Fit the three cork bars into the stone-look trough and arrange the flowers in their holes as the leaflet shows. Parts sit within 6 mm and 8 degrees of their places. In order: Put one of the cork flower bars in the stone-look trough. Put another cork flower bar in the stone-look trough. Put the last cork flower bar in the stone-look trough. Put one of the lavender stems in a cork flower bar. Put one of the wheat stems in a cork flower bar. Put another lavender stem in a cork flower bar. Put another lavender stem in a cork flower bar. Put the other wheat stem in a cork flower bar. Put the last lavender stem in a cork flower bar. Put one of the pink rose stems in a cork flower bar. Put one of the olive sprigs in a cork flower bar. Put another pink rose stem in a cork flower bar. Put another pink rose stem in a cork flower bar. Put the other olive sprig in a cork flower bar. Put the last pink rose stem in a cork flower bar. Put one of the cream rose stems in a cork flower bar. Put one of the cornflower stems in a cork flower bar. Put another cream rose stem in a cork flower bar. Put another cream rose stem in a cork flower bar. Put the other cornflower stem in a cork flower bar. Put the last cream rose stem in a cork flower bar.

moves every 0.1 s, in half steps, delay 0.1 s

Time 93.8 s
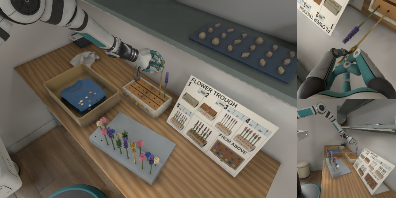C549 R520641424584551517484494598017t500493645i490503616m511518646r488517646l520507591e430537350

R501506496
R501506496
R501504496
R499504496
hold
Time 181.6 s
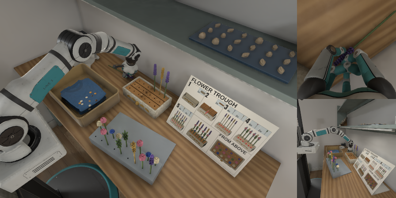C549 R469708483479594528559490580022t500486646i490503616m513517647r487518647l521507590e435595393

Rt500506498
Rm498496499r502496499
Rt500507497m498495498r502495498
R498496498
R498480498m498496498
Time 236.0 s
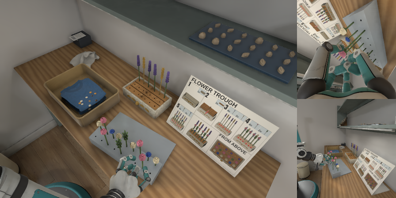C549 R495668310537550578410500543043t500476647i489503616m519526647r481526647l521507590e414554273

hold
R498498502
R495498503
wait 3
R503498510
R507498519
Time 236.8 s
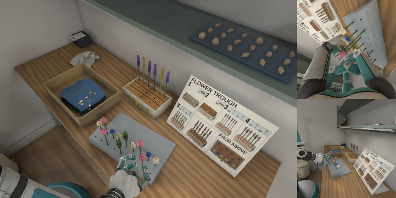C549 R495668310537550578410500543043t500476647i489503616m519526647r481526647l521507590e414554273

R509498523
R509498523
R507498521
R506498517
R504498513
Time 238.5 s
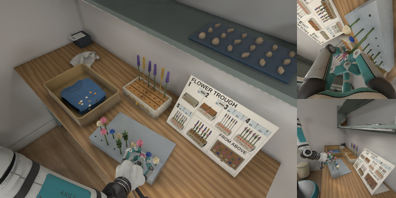C549 R499668319537550578410500543032t500483647i489503616m516522646r484522647l521507590e415555277

Rt500505499m497496499r503496499
Rt500505499
Rt500505499r503496498
Rt500505499
Rt500506498
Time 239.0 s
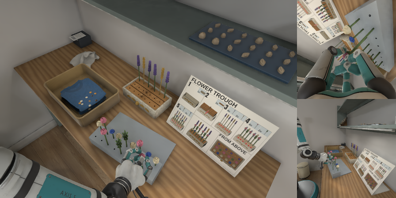C549 R499668319537550578410500543026t500486648i489503616m514520646r486519646l521507590e415555277

hold
R500496500
R502492500
R502478500
R500462498
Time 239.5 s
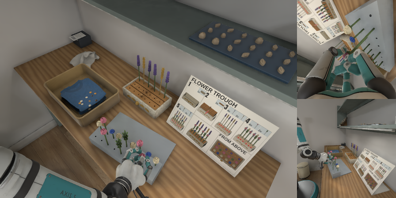C549 R500667319537550578410500543025t500487648i489503616m514520647r487519646l521507590e414554278

R498452500
R498450500
R498450500
R498446498498500500500
R504430501492500497500
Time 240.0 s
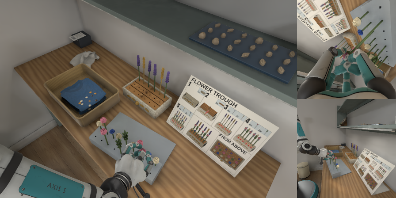C549 R500655319537550578410500543025t500487648i489503616m514520647r486519646l521507590e408549278

R513416510486500496500
R520412531488500496500
R525418552492500497500
R526434572
R526450589
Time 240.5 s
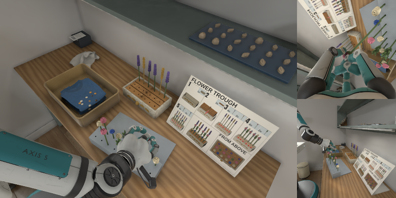C549 R505633327539556573410506543025t500487648i489503616m514520647r486519646l521507590e396541285

R524466598504500503500
R522478600505502505500
R520488602505502505500
R518496604505500505500
R516502603505500505500
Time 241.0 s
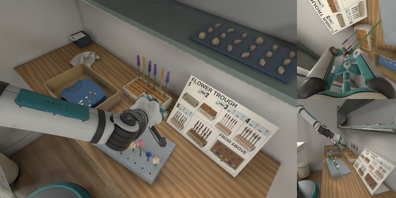C549 R512626355537556574410502544025t500487648i489503616m514520647r486519646l521507590e401545294

R516506601
R514510601504502503500
R514516601506502503500
R514520601
R514526599504500499500
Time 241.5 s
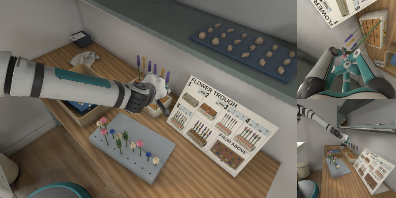C549 R517630384535554576410497544025t500487648i489503616m514520647r487519646l521507590e409553306

R514532597506500499500
R513538593504502499500
R509544578505502497500
R506546557
R506542529503500496500
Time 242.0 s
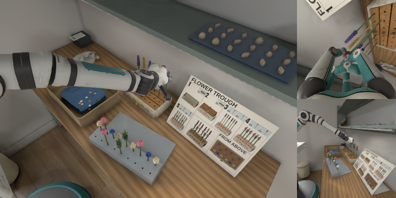C549 R521640409537551578410496544025t500487648i489503616m514520647r487519646l521507590e417565318

R503536508
R500532498
R498528498
R498516498
hold
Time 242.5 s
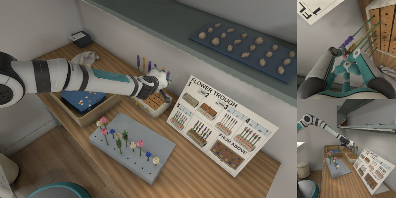C549 R522649412537550578410497544025t500487648i489503616m514520647r487519646l521507590e420569320

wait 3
R498498498
hold
R499498496
R499500490
R502502488
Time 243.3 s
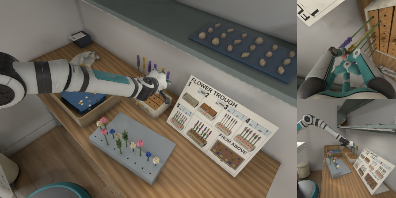C549 R522650411537550578410497544025t500487648i489503616m514520647r487519646l521507590e420569319

R502504488
R499506492
R499506494
R499506496
R498506498
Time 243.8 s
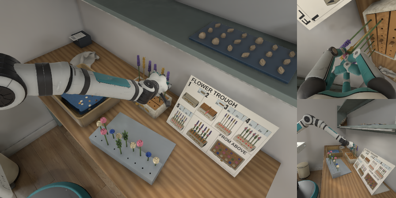C549 R522652410537550578410497544025t500487648i489503616m514520647r487519646l521507590e421570319

R498504500
R498504500
R498504498
R498504498
R498504498
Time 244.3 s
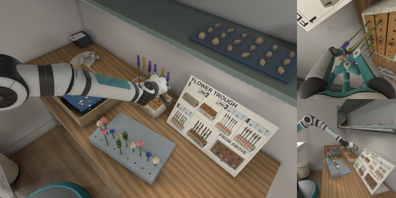C549 R522654410537550578410497544025t500487648i489503616m514520647r487519646l521507590e421571319

hold
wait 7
R499496496
hold
hold
hold
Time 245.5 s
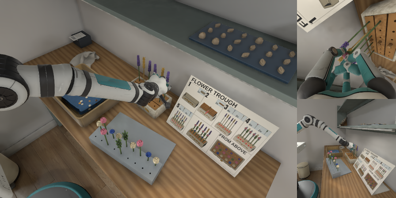C549 R522655409537550578410497544025t500487648i489503616m514520647r487519646l521507590e421571319

R497502504498500500500
R497506506496500499500
R497510506496500499500
R497514506496500499500
R497518504
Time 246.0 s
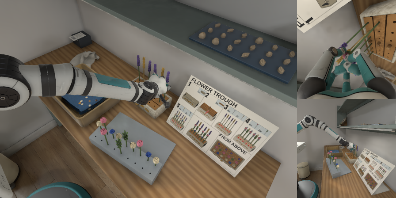C549 R522657411537552577410499544025t500487648i489503616m514520647r487519646l521507590e422572321

R498520500498500500500
R498520498
R498520498
R498516498
R498512498
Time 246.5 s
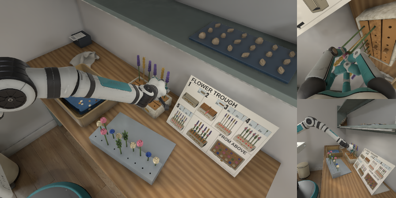C549 R522663411537553576410499544025t500487648i489503616m514520647r487519646l521507590e423575322

R498506498
R498502498
R498500498
hold
hold
hold
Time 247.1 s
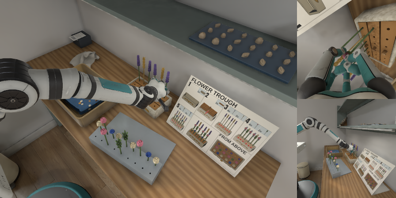C549 R522665411537553576410499544025t500487648i489503616m514520647r487519646l521507590e423575322

Rt500496500m502502500r498502500
hold
Rt500496500
Rt500495500i497501495m501502499r499502499
Rm501502500r498503500
Rt500496500m502503500r498503501
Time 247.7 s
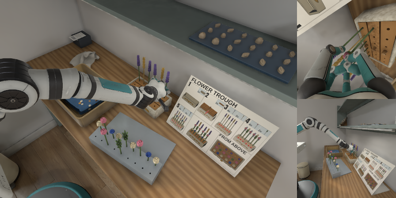C549 R522665411537553576410499544034t500480648i489503616m516523646r484522645l521507590e423575322

Rt500496500m502503501r497504501
Rt500495500m502503500
Rt500496500
Rt500498499m501501500
Rt500501499
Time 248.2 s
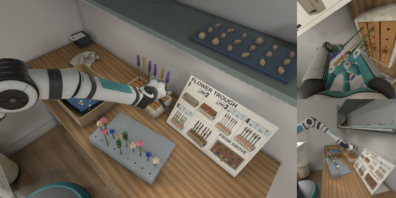C549 R522665411537553576410499544044t500474647i489503616m519526646r481526646l521507590e423575322

hold
R497498495t500501499
R490498482
R484496467
R480492457
R477492452
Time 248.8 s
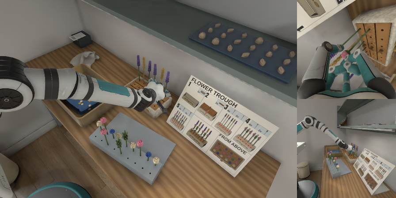C549 R519664405537553576410499545043t500475646i489503616m519526647r481526646l521507590e422571319

R468488441500498500500
R460484428500494500500
R451478416502492500500
R448476410504492501500
R445476407504490503500
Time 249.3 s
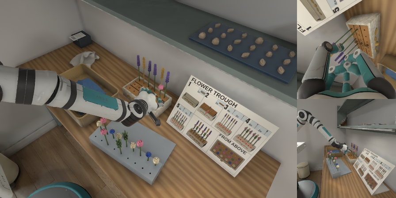C549 R507660385534552579409499541043t500475646i489503616m519526647r481526646l521507590e416559308

R443478407506488503500
R443480407506490503500
R440480409508490503500
R438484410510490503500
R438488408510490503500
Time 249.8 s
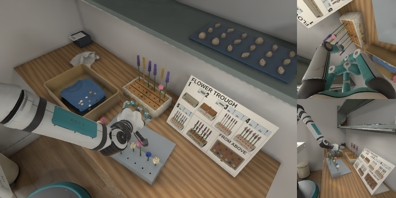C549 R491654360526547584405494532043t500475646i489503616m519526647r481526646l521507590e408549294

R436492408510492503500
R436498410512494504500
R438506410512494502500
R443516407510496499500
R451532408507502495500
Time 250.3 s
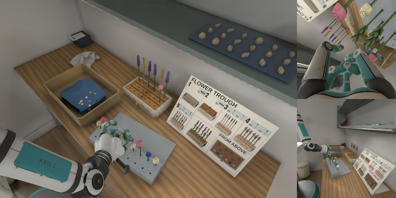C549 R474655335522538590404491527043t500475646i489503616m519526647r481526646l521507590e404546282

R460546413503506490500
R475552434499508490500
R490550458497510490500
R502540488497508492500
R510524514
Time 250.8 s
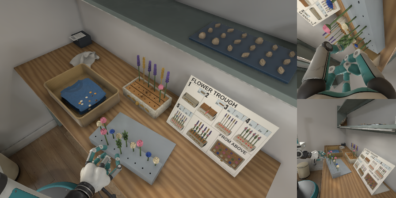C549 R469668320532535588406499534043t500475646i489503616m519526647r481526646l521507590e411552273

R512512528498502498500
R510506530
R504502517
hold
hold
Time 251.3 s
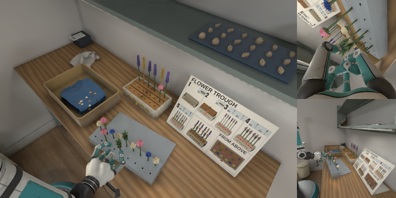C549 R471670325533536587406500535043t500475646i489503616m519526647r481526646l521507590e413553276

R498498500
hold
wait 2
R503498508
R505498519
R507498525500498502500
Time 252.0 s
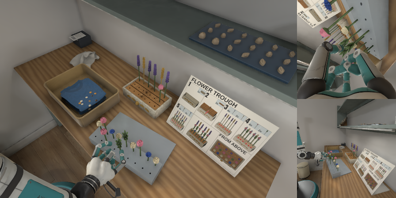C549 R472670328533536587406500535043t500475646i489503616m519526647r481526646l521507590e413553278

R507498525
R507498521
R506498517
R504498513
R503498510
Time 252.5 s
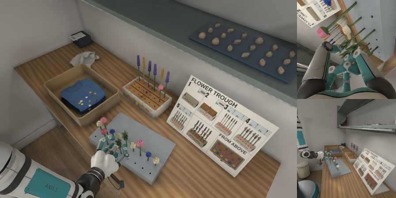C549 R474670333532536588406500534043t500475646i489503616m519526647r481526646l521507590e414553281

hold
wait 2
Rt500504501m498498501r501498501
Rt500504500m498498500
Rt500505500m498497500r502497500
Rt500505500m497496499r503496499
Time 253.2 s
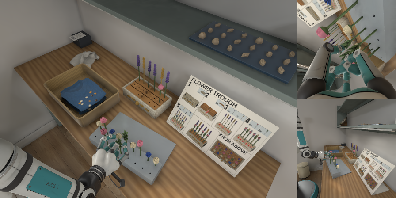C549 R474670334532536588406500534039t500479647i489503616m518525647r482525647l521507590e414554281

Rt500505500r503496499
Rt500505500m497496499r503496499
Rt500505499m498496499r503496499
Rt500506498m498496499r503496499
Rt500505499m497496499
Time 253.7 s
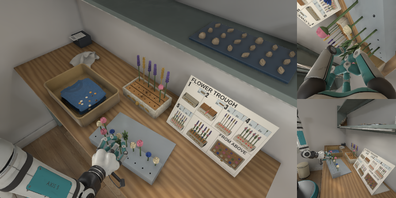C549 R474670334532536588406500534027t500485647i489503616m515520646r486520646l521507590e414554281

Rt500505499r503496498
hold
Rr502496498
Rm498497498
R498496500
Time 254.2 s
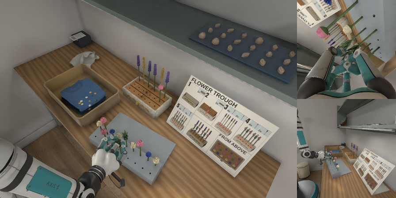C549 R474670334532536588406500534025t500487648i489503616m514520646r486519646l521507590e414554281

R498492502
R498478502
R498462500
R498452500
R498450498
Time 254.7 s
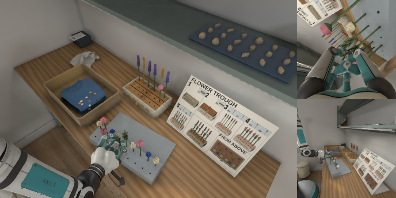C549 R474664334532536588406500535024t500487648i489503616m514519646r486519646l521507590e408549282

R499448496500502500500
R501446492502506498500
R507444479503514494500
R515442464505526491500
R522446457506532489500
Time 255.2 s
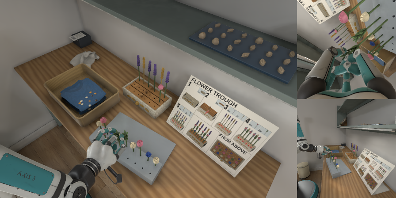C549 R475651332538535586408501540024t500487648i489503616m513519646r486519646l521507590e398543282

R526452457506534489500
R533458464506536489500
R538464473504538486500
R538468487502536486500
R539472497501534490500
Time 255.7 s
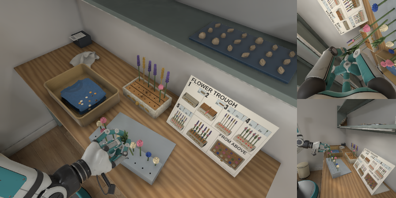C549 R485638321567525570427508568024t500487648i489503616m513519646r486519646l521507590e387537282

R537478509503530492500
R534482517503528492500
R531488525503526496500
R526490532502524498500
R523492538502522500500
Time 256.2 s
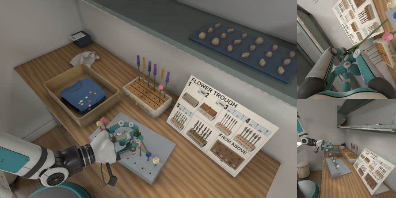C549 R496632325587518547451510587024t500487648i489503616m513519646r486519646l521507590e385537289

R520496543504520501500
R517498549506520503500
R514500555505520505500
R512498558505518505500
R509500562505516507500
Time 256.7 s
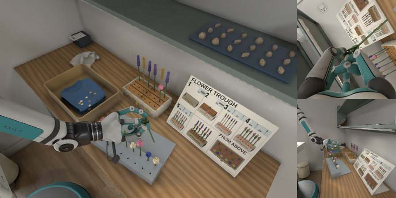C549 R501632336593519531467507594024t500487648i489503616m513519646r486519646l521507590e386538296

R506502568505516507500
R506502574505516507500
R505504579503514508500
R504504583503512508500
R503504589503512508500
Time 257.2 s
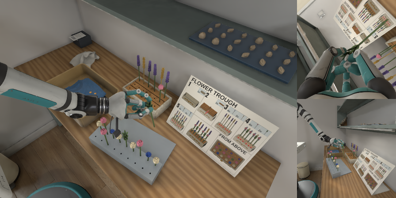C549 R504633359595525517482501598024t500487648i489503616m513519646r486519646l521507590e389542309

R504506598503510508500
R505508604503508508500
R505510608503506510500
R505510610503506510500
R507510608503504508500
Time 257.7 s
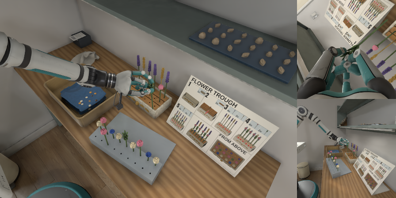C549 R506636385594532510490498599024t500487648i489503616m513519646r486519646l521507590e393549322

R511516607503500508500
R518522604
R524528584498500500500
R528534561494500497500
R520536529
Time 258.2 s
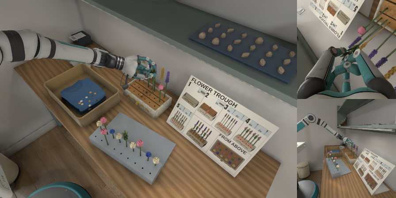C549 R510643416592537508493498600024t500487648i489503616m513519646r486519646l521507590e400569342

R509534507498500498500
R503530496
R501528496500498498500
R501516496
hold
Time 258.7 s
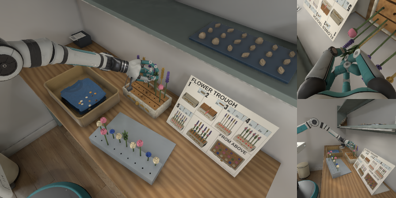C549 R513652418593536508492500600024t500487648i489503616m513519646r486519646l521507590e402574345

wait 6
R501498496
hold
R501498496
hold
hold
R497500495
R493504495
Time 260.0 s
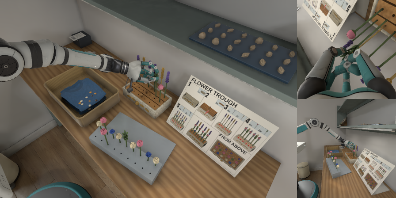C549 R513652418593536508492499600024t500487648i489503616m513519646r486519646l521507590e402574345

R493506495
R495508495
R497508495
R498506498
R500504498
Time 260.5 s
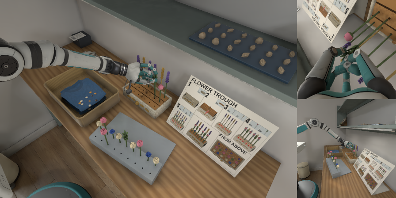C549 R511655418593536508492499600024t500487648i489503616m513519646r486519646l521507590e402575345

R500504498
R501504496
R499504496
hold
R500500498
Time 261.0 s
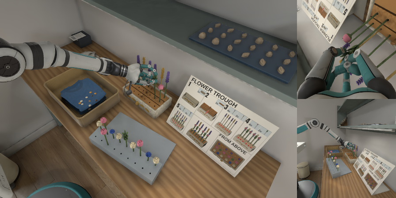C549 R511656418593536508492500600024t500487648i489503616m513519646r486519646l521507590e402575346

hold
hold
hold
R500502498
R502506498500500502500
R504512501499500504500
